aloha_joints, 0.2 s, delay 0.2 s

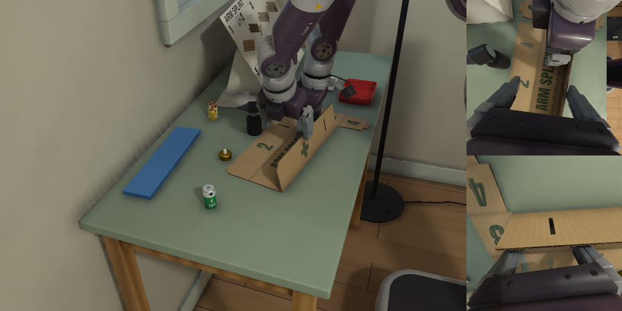R joints -14 53 13 95 -8 14 27, 476 -92 16, 10 -1 -100, 9 100 0, 94. L joints -11 55 5 88 39 36 55, 502 18 76, -4 -38 -93, -98 21 -5, 94. Torso joints 713. Base. Camera 282 862 620, 32 -75 -58, -93 -35 -6
[-0.192, 0.961, 0.096, 1.529, 0.687, 0.633, 0.963, 1.00, -0.245, 0.931, 0.224, 1.659, -0.145, 0.239, 0.477, 1.00, 0.713, 0.000, 0.000, 0.000]

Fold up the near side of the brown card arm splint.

[-0.189, 0.906, 0.079, 1.555, 0.653, 0.678, 1.016, 1.00, -0.250, 0.956, 0.235, 1.646, -0.196, 0.239, 0.503, 1.00, 0.711, 0.000, 0.000, 0.000]
